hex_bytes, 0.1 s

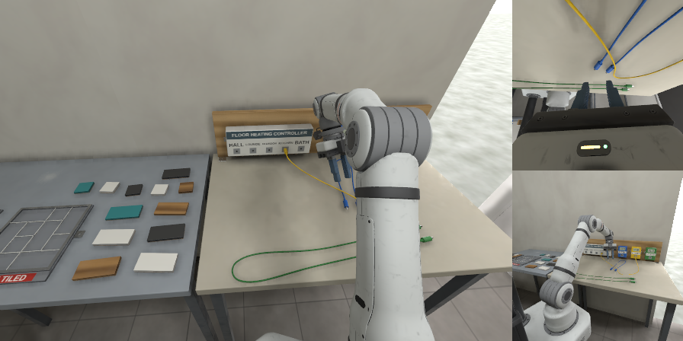R 272 464 525, 25 80 -55, 91 0 42, 32. Base. Head 14 40. Camera 558, 0 64 77, 100 0 0

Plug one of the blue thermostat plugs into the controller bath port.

8298278878A87F08E2B63800800800800800
